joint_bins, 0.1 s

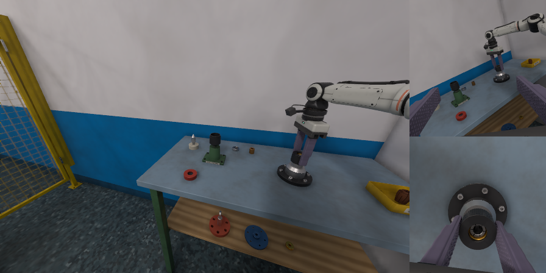R joints -42 126 30 60 121 -89 109, 483 -552 93, 0 0 -100, 89 -46 0, 54. L joints 31 43 31 136 -63 79 -10, 324 167 309, 37 -93 -7, -92 -36 -14, 128. Torso joints 214. Camera 157 -30 398, 87 -30 -40, -33 -95 0

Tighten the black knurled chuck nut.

129 130 123 128 132 130 168 86 128 128 128 128 128 128 128 255 128
